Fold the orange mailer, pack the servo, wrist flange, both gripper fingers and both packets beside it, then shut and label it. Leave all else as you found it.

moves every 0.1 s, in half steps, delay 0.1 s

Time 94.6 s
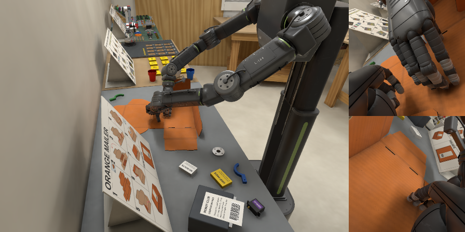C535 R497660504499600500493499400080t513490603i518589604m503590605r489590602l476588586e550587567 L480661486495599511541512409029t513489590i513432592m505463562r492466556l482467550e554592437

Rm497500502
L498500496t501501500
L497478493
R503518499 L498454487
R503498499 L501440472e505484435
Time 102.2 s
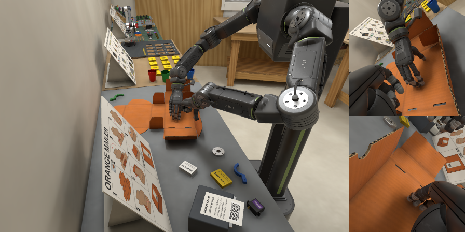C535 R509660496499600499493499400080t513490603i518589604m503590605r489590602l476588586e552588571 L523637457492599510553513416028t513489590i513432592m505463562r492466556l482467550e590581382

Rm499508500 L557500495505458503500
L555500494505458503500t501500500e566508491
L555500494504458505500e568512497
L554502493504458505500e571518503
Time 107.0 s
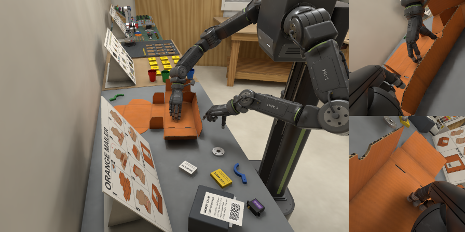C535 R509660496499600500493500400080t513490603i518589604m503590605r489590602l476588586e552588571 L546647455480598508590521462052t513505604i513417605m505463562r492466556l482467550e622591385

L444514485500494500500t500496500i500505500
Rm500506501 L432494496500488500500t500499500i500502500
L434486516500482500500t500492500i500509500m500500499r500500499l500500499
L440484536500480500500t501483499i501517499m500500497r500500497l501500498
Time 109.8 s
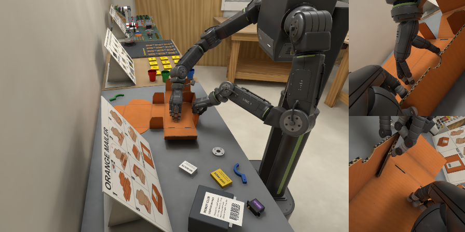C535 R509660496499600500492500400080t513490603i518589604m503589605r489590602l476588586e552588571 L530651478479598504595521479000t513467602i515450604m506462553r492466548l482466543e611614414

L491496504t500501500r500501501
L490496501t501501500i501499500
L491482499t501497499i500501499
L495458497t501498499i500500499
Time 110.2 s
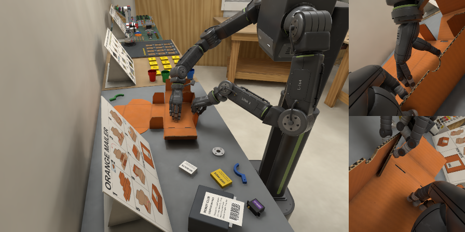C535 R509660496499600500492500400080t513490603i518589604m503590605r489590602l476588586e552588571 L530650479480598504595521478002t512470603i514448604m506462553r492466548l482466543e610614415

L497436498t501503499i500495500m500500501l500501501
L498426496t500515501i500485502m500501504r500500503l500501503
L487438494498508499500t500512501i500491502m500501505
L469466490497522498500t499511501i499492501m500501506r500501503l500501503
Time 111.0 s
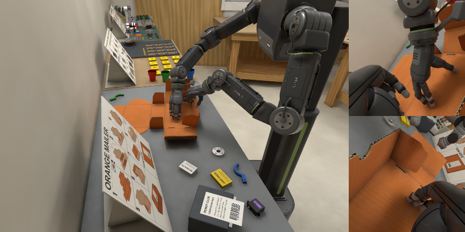C535 R509660496499600500493499400080t513490603i518589604m504590605r489590602l476588586e552588571 L522636478481598504590519462024t512485604i513435605m506463561r492467552l482467548e598610409

L441500481493540496500r500500502l501500501
Rm499506501 L441500481495540497500
L440500482496540495500
L441500481496542495500
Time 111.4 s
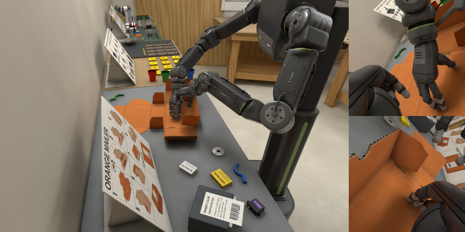C535 R509660496499600500493499400080t513490603i518589604m504590605r489590602l476588586e552588571 L512636475485599504578514439024t512486604i513435605m506464562r492467555l482467550e586602403

L441498481495542497500t500497500i500503500
L441498481495540497500t501493499i501508499m500500499r499499499l500500498
L441498481495540497500t500498500i500502500m500500501r499500501l499500500
L441498481493540496500t500502500i500498500r500500501l500500501
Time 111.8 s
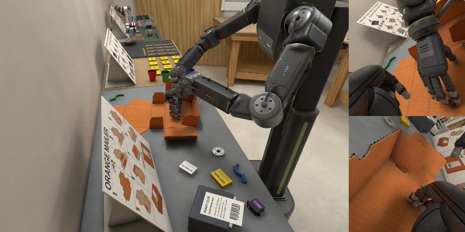C535 R509660496499600499493499400080t513490603i518589604m503590605r489590602l476588586e552588571 L502636472488599504560510421019t513483604i513439605m506464562r492466555l482467550e575594401

L442498484493540496500t500503501r500500501l500500501
L442498484495540497500
L442500484495542497500
L443500482494542499500
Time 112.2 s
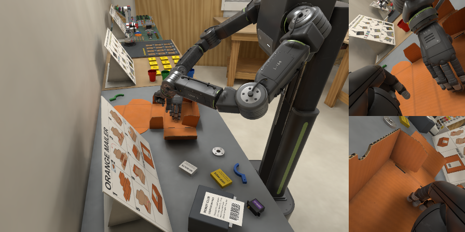C535 R509660496499600499493499400080t513490603i518589604m504590605r489590602l476588586e552588571 L492635469492600502539505408021t513484604i513437605m506464563r492466555l482467550e564589407

L445508483494540499500
L448520485494536499500i500501500
L461524488494528499500
L478516494496516500500
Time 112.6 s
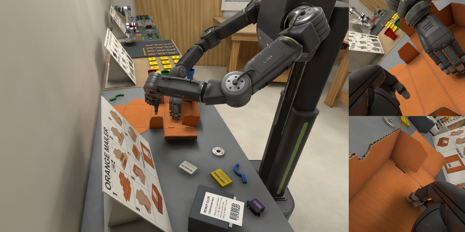C535 R509660496499600499493499400080t513490603i518589604m503590605r489590602l476588586e552588571 L482637466494600501514502401021t513484605i513437605m506464563r492466555l482467550e554584418

hold
hold
hold
Rm499506501 L500502496500500500500
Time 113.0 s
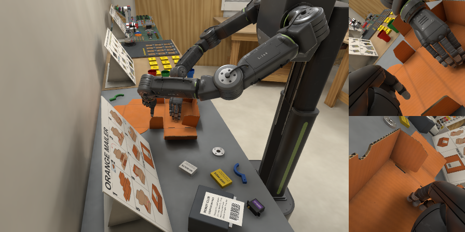C535 R509660496499600499493499400080t513490603i518589604m503590605r489590602l476588586e552588571 L479639466494600499507500400021t513484605i513438605m506464563r492466555l482467550e550582423

hold
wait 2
L499518495t500497500i500503500
L499536495t500494499i500505499m500500499
L499548495t500498500i500501500
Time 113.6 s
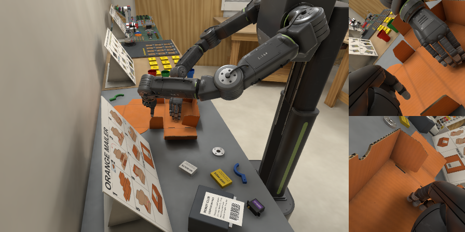C535 R509660496499600499493499400080t513490603i518589604m503590605r489590602l476588586e552588571 L479639466494600499507500400020t513484605i513438605m506464563r492466555l482467550e550582424

L499548497t500494500i500505500
L499536497t500497501i500508501
L500520500t500496500i500504500m500500501
L498510499t500495500i500505500
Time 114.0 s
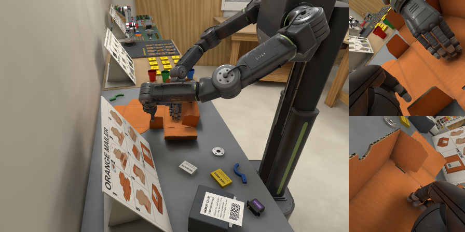C535 R509660496499600499493499400080t513490603i518589604m503590605r489590602l476588586e552588571 L479647465495600499507500400011t513478605i513444605m506464562r492466555l482467550e550584428

L499506497t500495500i501505500
L499504497t500495500i500505500
Lt500495500i501505500
Lt499495500i500505500
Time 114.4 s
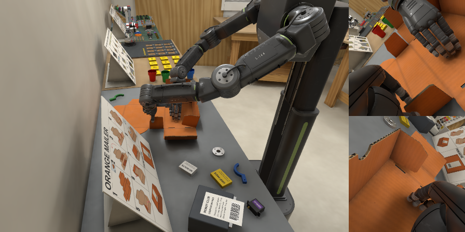C535 R509660496499600499493499400080t513490603i518589604m503590605r489590602l476588586e552588571 L479648466494600499507500400003t513473605i514451606m506464563r492466555l482467550e549584429

Lt500495500i501505500
Lt500495500i501505500
hold
Lt501488495i502512495m500500498r500500499l500500499
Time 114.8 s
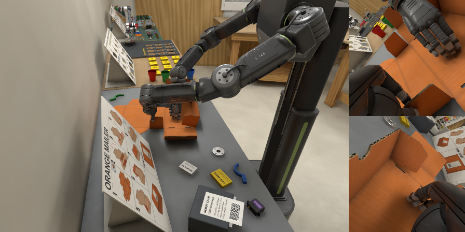C535 R509660496499600499493499400080t513490603i518589604m503590605r489590602l476588586e552588571 L479649466494600499507500400000t513468605i514455606m506464563r492466555l482467550e549584429

Lt503478489i504521489m500500497r500500497l501500498
Lt504471484i505525484
L501502498i505524485m500500497r500500498l501500498
L502502497t504471485i506526485m500500497r500500498l500500498
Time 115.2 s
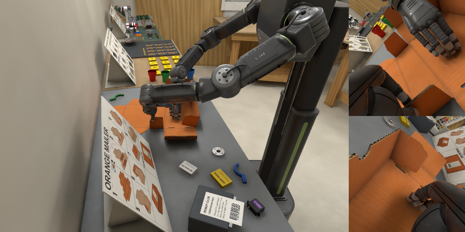C535 R509660496499600499493499400080t513490603i518589604m503590605r489590602l476588586e552588571 L479649466494600499507500400000t513467604i514458605m506464560r492466553l482467548e549584429

Lt504472486r500500498
Lm500500497r500500498l500500498
hold
Lm500500497r500500498l501499498
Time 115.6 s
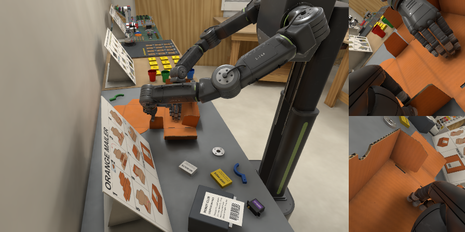C535 R509660496499600499493499400080t513490603i518589604m503590605r489590602l476588586e552588571 L479649466494600499507500400000t512466604i514457605m506464557r492466551l482467546e550584429

hold
hold
L505498496500500504500m500499499r500499498l500500499
Rm499506500 L509496496499500509500
L514492497501500514500
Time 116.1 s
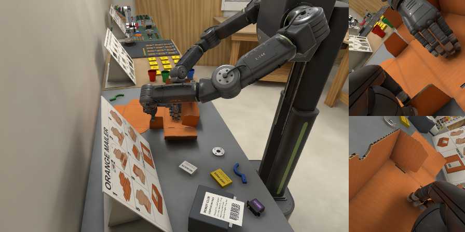C535 R509660496499600499493499400080t513490603i518589604m503590605r489590602l476588586e552588571 L479649466494600499507500400000t512466604i514457605m506463554r492466549l482466544e550585428

L518492497500500516500e529514448
L524490498499500521500
L532488498501500526500
Rm498505501 L538488500500502531500
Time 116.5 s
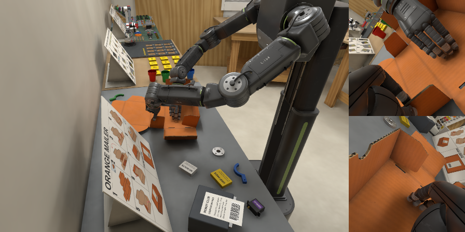C535 R509660496499600499493499400080t513490603i518589604m504590604r489590602l476588586e552588571 L482647466483599498508499400000t512466604i514457605m506463553r492466548l482466544e556588419

L542490497501502533500
L543494498501502533500
Rm498505502 L545498499501500533500
L545502499499500532500
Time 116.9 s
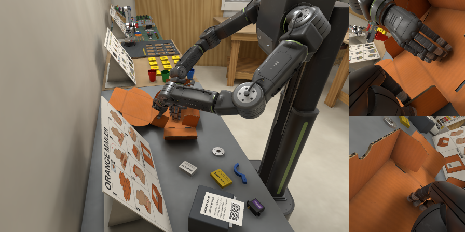C535 R509660496499600499493499400080t513490603i518589604m503590604r489590602l476588586e552588571 L487645466464593498507501400000t511466604i514456606m506463553r492466548l482466544e566591407

L545506499499500532500t506473487i506528484r500499499l500499499
L545510499499502532500
L542514500498502534500
L542518500498502534500
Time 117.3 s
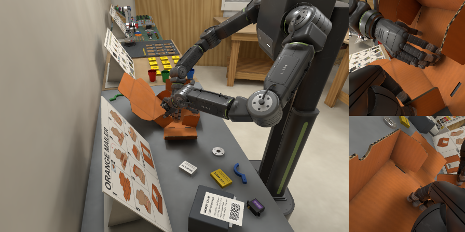C535 R509660496499600499493499400080t513490603i518589604m503590605r489590602l476588586e552588571 L494644466445583497507501400000t511465604i514456606m506463553r492465547l482465543e576593400

L539522501498500534500
Rm499505501 L538526500501500533500
L536530499499500532500
L534532497498500529500
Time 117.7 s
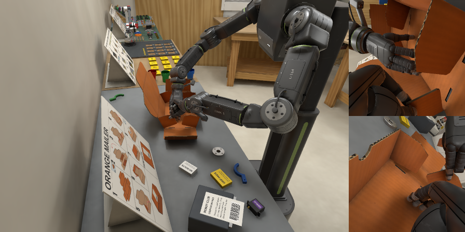C535 R509660496499600499493499400080t513490603i518589604m503590605r489590602l476588586e552588571 L501646466428569497506502400000t511465604i514456606m506463553r492465547l482465543e587598398

L532534498498500527500
L520526498499500518500
Rm500506500 Lt507474486r499499500
L502510497
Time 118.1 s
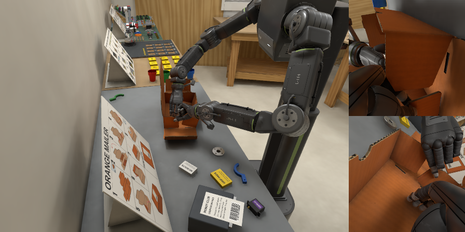C535 R509660496499600499493499400080t513490603i518589604m503590605r489590602l476588586e552588571 L506650467417556497506503400000t512465604i514456606m506463553r492465547l482465543e597604400

hold
Rm500505501 L499506497
hold
hold
L495510497500500496500
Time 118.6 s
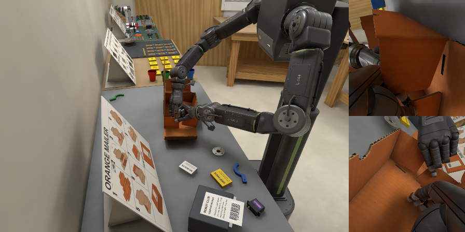C535 R509660496499600500493499400080t513490603i518589604m503590605r489590602l476588586e552588571 L506650467417555497506502400000t512465604i514456606m506463553r491464547l482465543e598604400

L489514498499498495500t506479491i505523489m500499499
L483516497498498492500t505484493i504519491
Rm500504501 L482520496498498492500t505487495i503516493
L477522495499498490500t505489496i503514495
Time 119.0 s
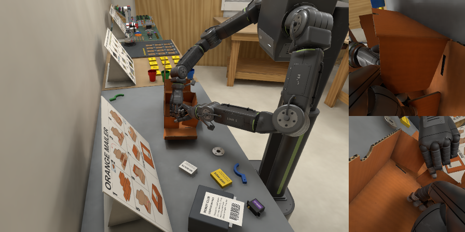C535 R509660496498600500492500400080t513490603i518589604m502590605r489590602l476588586e552588571 L506651467418557496506502400000t512466604i514456606m506462552r491464547l482465543e597604401

L475524494499498490500t504489497i502511496
Rm502504501 L475522494498498492500t504491497
L479520496498498492500
L477520495498498492500i499505498m500501501
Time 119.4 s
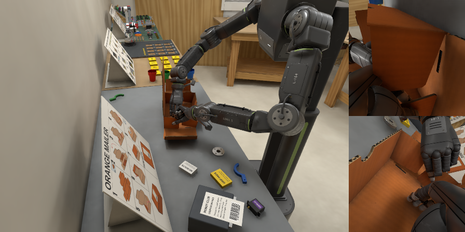C535 R509660496498600500492500400080t513490603i518589604m503590605r489590602l476588586e552588571 L503653466421561495507501400000t512470605i515460605m506462552r491464547l482465543e593604401

L479520496500498493500t505488496i500502499r500500501l500500501
Rm502503502 L482522496499498497500
L486520496500498504500t504488497m500501502
L489520495499500509500i500501500r500500501
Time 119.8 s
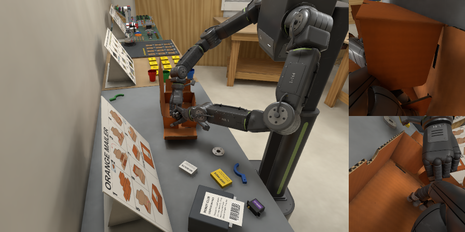C535 R509660496499600500492500400080t513490603i518589604m503590605r489590602l476588586e552588571 L501656466423563493509500400000t513471605i515460604m506462553r491464548l482465543e590603402

L491520495499500509500l501500501
Lm500500501
Lt500489497i501504499
Rm502503501
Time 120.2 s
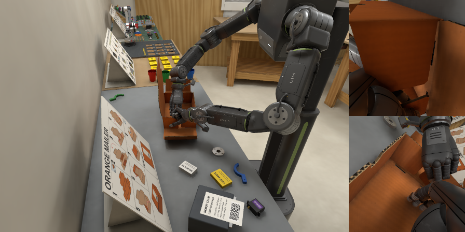C535 R509660496498600500492500400080t513490603i518589604m503590606r489590602l476588586e552588571 L500656466421561493509500400000t513470606i514459605m506463555r491464547l482465544e591604403

hold
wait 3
R503478499 Lt501486496i501507497m500500501r500501503l500501501
R503432499 Lt502476490i503517491
R498386496m501500500 L495518497t504465482i505527482r500501502
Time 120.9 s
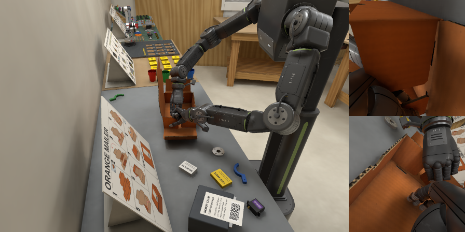C535 R510658496499600501493501400080t513490603i518589604m504593606r489590602l476588586e551587572 L500656466421561493509500400000t513470606i515460605m506463556r491464547l482466545e591604403

R498370503504500498500t500501501i500499500m499496499r500499500l500499501e474432538 Lt505463479i506530479m500500498r500500501l500500499
R500370516498504499500m499496499e484434549 Ll500499499
R499382532491508499500t500504501i500498500m499496499r500498500l500498501
R501414559481516500500t500506502i500497501m499500500r500496500l500498501 Lm500499499r501500501l501499499
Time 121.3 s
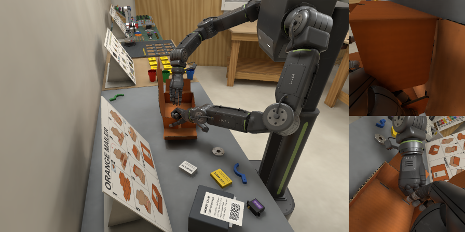C535 R510636497499600502491502400080t513490603i518588604m504589605r489589602l476587586e548577579 L500656466421561493509501400000t512469605i515461604m506463554r491464546l481465544e591604403

R501452583472522499500t500512502i500494502m500498500r500493500l500496502
R503480598468526499500t500504500i500495500m500495500r500497500l500499501
R502496604465528500500t500503500i500495500m500493500r500495500l500498501
R504500605464530501500t500501499r500495500
